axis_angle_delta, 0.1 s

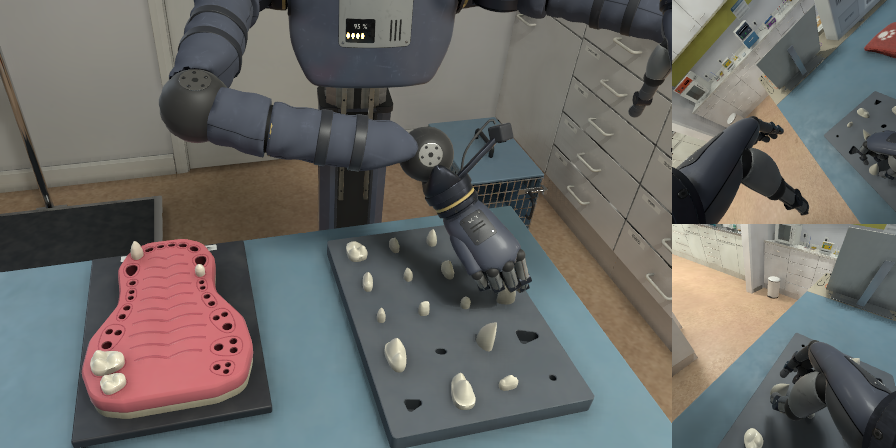R 517 156 75, -14 43 -89, 95 31 0, 14, tips 15 26 124, 16 67 125, 6 43 73, -10 40 65, -22 39 58. L 546 274 324, 0 0 -100, -100 0 0, 96, tips 15 12 123, 21 -106 124, 4 -106 125, -13 -107 122, -28 -104 102. Base. Camera 1133 -159 682, -77 8 -63, 8 100 2

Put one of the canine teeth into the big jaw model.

right position: 0.0 0.0 -1.9; rotation: 0.16 -0.46 -0.87 0.1; gripper: 1.5; thumb: -0.1 -0.1 0.0; index: -0.1 0.3 0.0; middle: 0.0 0.0 0.2; ring: 0.0 0.0 0.2; little: 0.1 0.0 0.0
left position: 0.0 0.0 0.0
base: 0.0 0.0 0.0
